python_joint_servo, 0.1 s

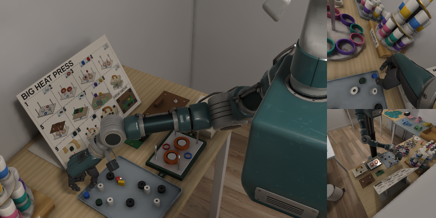R joints 33 17 -48 72 40 -49 -9, 587 6 61, 1 0 -100, 73 68 1, 14, tips 15 27 124, 15 67 125, 6 44 75, -10 40 66, -22 39 60. Torso joints 843. Base. Camera 27 541 1024, 35 -66 -66, -88 -47 -1
arm.servo_j([0.582, 0.300, -0.841, 1.258, 0.699, -0.850, -0.159])
arm.gripper.move(0.014)
arm.move_thumb(0.015, 0.027, 0.124)
arm.move_index(0.015, 0.067, 0.125)
arm.move_middle(0.006, 0.044, 0.075)
arm.move_ring(-0.010, 0.040, 0.066)
arm.move_little(-0.022, 0.039, 0.060)
torso.move(0.843)
base.move(0.000, 0.000, 0.000)

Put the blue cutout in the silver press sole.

arm.servo_j([0.578, 0.284, -0.846, 1.205, 0.706, -0.810, -0.186])
arm.move_index(0.015, 0.068, 0.125)
arm.move_middle(0.007, 0.043, 0.074)
arm.move_ring(-0.010, 0.040, 0.067)
arm.move_little(-0.021, 0.039, 0.060)
